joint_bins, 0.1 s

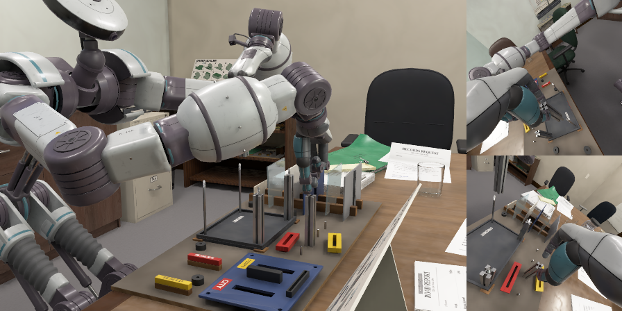R joints 113 31 -62 80 100 -81 -44, 826 -50 910, 0 0 -100, 1 100 0, 17, tips 21 32 153, 23 84 155, 9 54 93. L joints 111 44 -47 116 105 -87 -15, 602 75 1044, 1 -1 -100, -5 100 -2, 5, tips 21 -40 153, 24 -75 155, 9 -56 78. Torso joints 279. Base. Camera 1177 -1154 1223, -43 88 -21, 90 44 -1

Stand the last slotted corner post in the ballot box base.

128 128 128 128 128 128 128 36 128 128 128 128 128 128 128 128 128 126 129 128 130 127 129 128 0 128 128 128 128 128 128 128 128 128 128 128 128 128
